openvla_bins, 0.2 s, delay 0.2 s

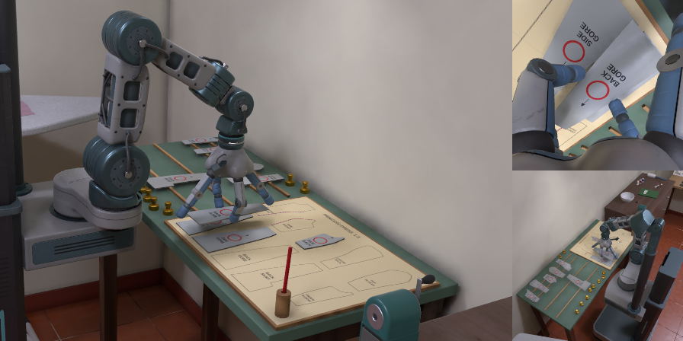R -68 92 1778, -7 93 36, -47 -35 81, 54, tips 0 -35 157, 116 0 145, 0 38 157, -113 0 147. Base. Camera 770, 7 -93 -35

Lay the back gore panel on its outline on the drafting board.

144 143 99 127 129 129 63 128 128 128 128 128 128 128 128 128 128 128 128 128 128 128
